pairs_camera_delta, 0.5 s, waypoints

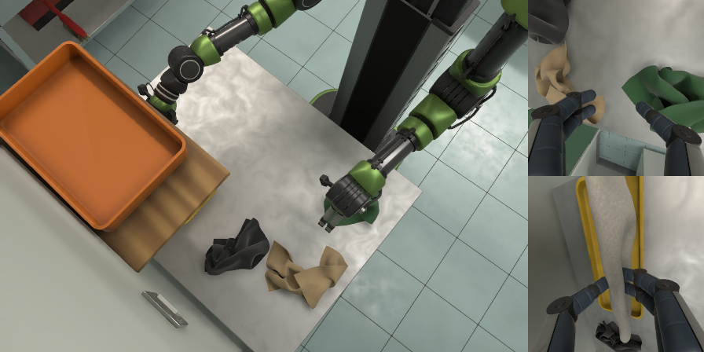R -290 -111 1266, -25 54 80, 61 -55 57, 12, tips 0 -16 144, 12 12 145, -12 14 146. L 190 106 1244, -18 47 86, 63 -62 47, 55, tips 0 37 146, 12 -36 147, -12 -36 147. Base. Camera 2141, 0 -28 -96

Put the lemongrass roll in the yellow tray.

R: position x=-10 y=+21 z=+31 rotation rx=+0.7 ry=+0.8 rz=-0.2 grip=-12 thumb thumb_x=+0 thumb_y=+8 thumb_z=-3 index index_x=+0 index_y=-6 index_z=-2 middle middle_x=+0 middle_y=-5 middle_z=-2 | L: position x=+0 y=+0 z=+0 grip=+1 thumb thumb_x=+0 thumb_y=+0 thumb_z=+0 index index_x=+0 index_y=+0 index_z=+0 middle middle_x=+0 middle_y=+0 middle_z=+0 | base forward=+0 left=+0 turn_left=+0.0
